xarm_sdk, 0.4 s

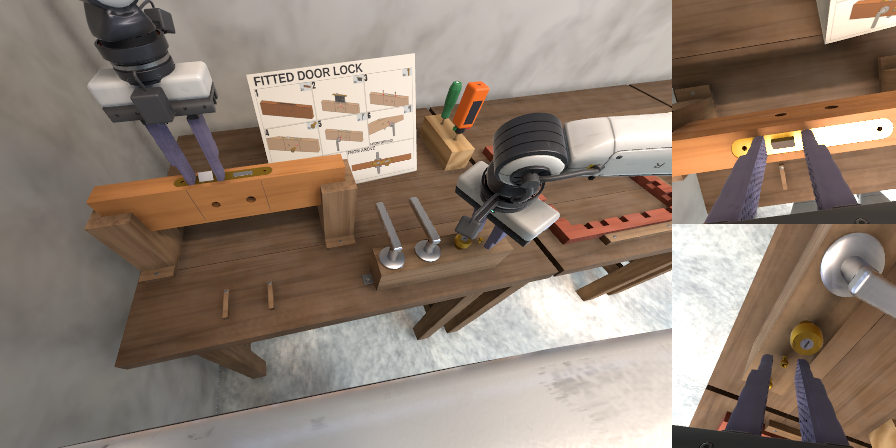R 371 -347 105, 14 -35 -93, 93 38 0, 25. L 514 159 217, 0 0 -100, 3 -100 0, 38. Base. Head -10 53. Camera 143 -12 520, 59 -10 -80, -17 -99 0
right.set_servo_cartesian([371.2, -346.9, 105.5, -179.9, 21.9, 112.1])
right.set_gripper_position(164)
left.set_servo_cartesian([513.6, 158.6, 217.1, -180.0, -0.2, 1.8])
left.set_gripper_position(254)
base.move(0.0, 0.0, 0.0)
head.move(-9.6, 53.1)

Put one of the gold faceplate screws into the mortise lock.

right.set_servo_cartesian([371.3, -346.8, 96.7, -179.9, 21.9, 112.1])
left.set_servo_cartesian([513.6, 159.0, 216.5, -180.1, -0.2, 1.8])
left.set_gripper_position(255)
